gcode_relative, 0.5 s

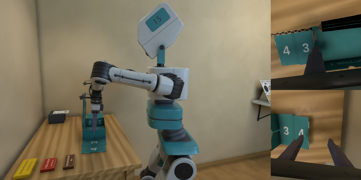R 544 -351 116, 0 0 -100, 13 -99 0, 76. L 461 18 71, 8 1 -100, 24 -97 1, 0. Base. Camera 211 947 468, 0 -99 -16, -100 -1 2

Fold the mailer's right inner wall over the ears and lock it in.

T1 G91 G1 X3.9 Y-17.6 Z-69.3 A0.2 B0.0 C-0.4 S76.8
